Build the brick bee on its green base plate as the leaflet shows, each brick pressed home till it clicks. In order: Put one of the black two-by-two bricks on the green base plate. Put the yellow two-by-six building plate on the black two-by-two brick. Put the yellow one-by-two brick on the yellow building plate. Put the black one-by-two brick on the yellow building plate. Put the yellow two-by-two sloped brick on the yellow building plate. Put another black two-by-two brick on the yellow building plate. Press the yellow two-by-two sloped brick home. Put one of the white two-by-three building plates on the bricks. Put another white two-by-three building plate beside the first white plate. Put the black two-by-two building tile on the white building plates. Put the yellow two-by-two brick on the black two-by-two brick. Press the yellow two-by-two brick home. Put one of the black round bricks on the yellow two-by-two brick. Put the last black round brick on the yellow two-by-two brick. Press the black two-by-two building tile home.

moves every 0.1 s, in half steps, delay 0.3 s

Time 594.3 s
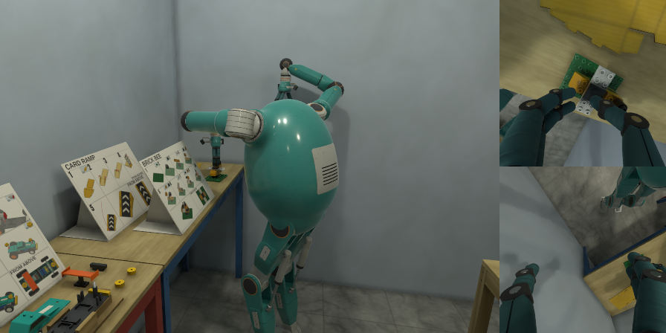C515 R549550752500600499436499423126t500425646i512574647m488574647e616524739 L458623718501600501485500599020t500519645i512482646m488482646e436556646

L500512500t500500501
L500514500t500501501
L500516500
L500518500t500503502
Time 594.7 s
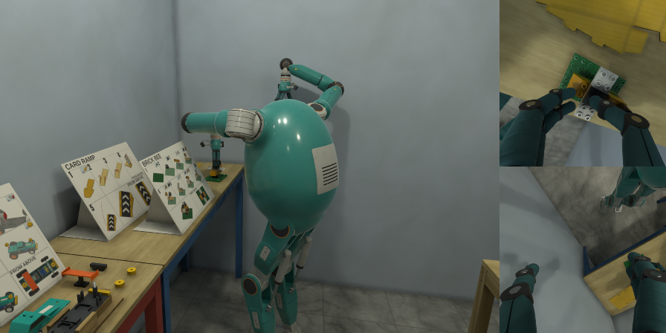C515 R549550752500600499436499423126t500425646i512574647m488574647e616524738 L458625718500600501485499599019t500518644i512482647m488482646e437558646

Lt500504502
Lt500506503
hold
Lt500508504
hold
Lt500509504
L501514496t500510504
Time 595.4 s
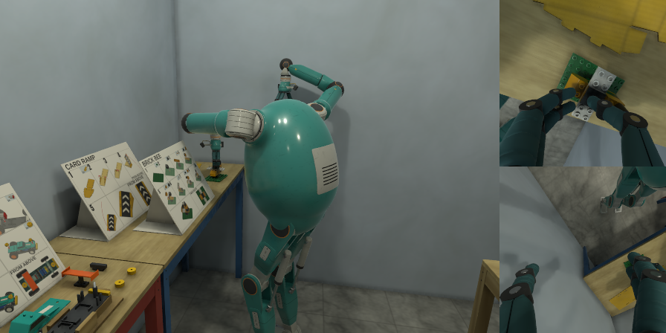C515 R549550752500600499436499423126t500425646i512574647m488574647e616524739 L458626719500600502485498599016t500515644i512482647m488482646e437559646

L501512496t500511504
L501508496t500511504
L501504498
L501494498t500510504
L500482500t500509503
L499464502
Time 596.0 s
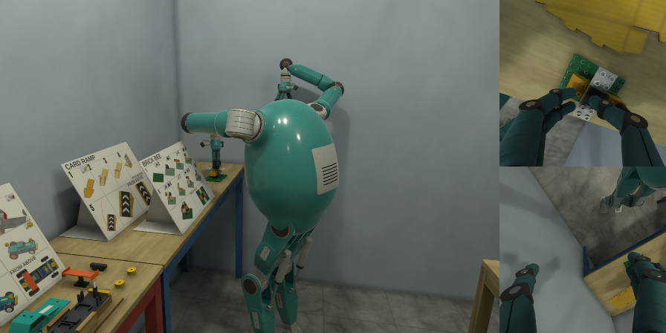C515 R549550752500600499436499423126t500425646i512574647m488574647e616524739 L458625718500600501485499599019t500518645i512482647m488482646e436558646

L502448501t500495498
L500442503t500493497
L500440510t500493497
L499442516t500504498i500492500m500492500
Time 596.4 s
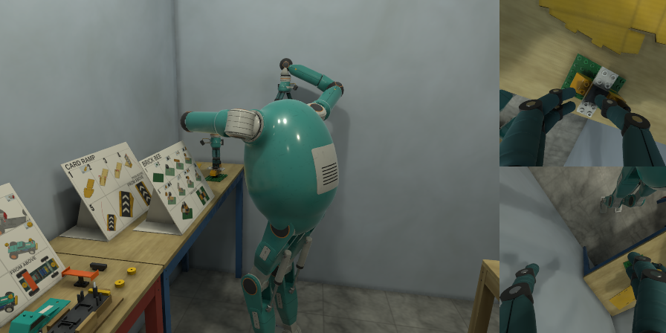C515 R549550752500600499436499423126t500425646i512574647m488574647e616524739 L458621718500600500485500599028t500527649i512482647m488482646e436556646

L498444520t500513499i500485500m500485500
L499450519t500513500
L500462514
L499478509
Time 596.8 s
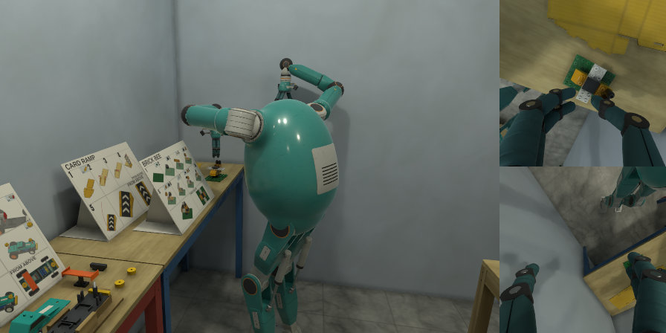C515 R549550752500600499436499423126t500425646i512574647m488574647e616524739 L458609720500600500485500599023t500521646i512481647m488481646e437549647

hold
L500500500
hold
hold
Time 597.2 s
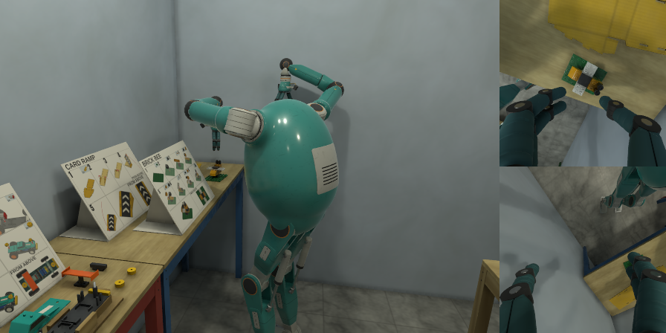C515 R549550752500600499436499423126t500425646i512574647m488574647e616524739 L458600723500600500485500599049t500534646i512467647m488468646e440544650

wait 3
L499502502
hold
L500502500
hold
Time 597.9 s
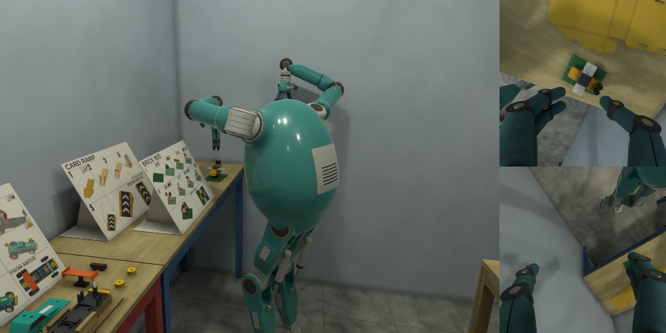C515 R549550752500600499436499423126t500425646i512574647m488574647e616524739 L458600723500600500485500599050t500534646i512467647m488467646e440544650

hold
hold
hold
hold
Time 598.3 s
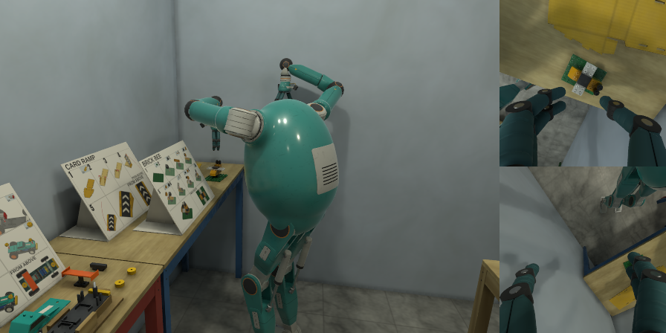C515 R549550752500600499436499423126t500425646i512574647m488574647e616524739 L458600723500600500485500599050t500534646i512467647m488467646e440544650

hold
hold
hold
hold
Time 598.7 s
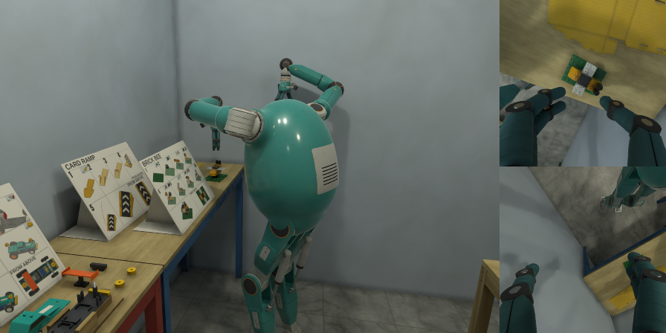C515 R549550752500600499436499423126t500425646i512574647m488574647e616524739 L458600723500600500485500599050t500534646i512467647m488467646e440544650

done
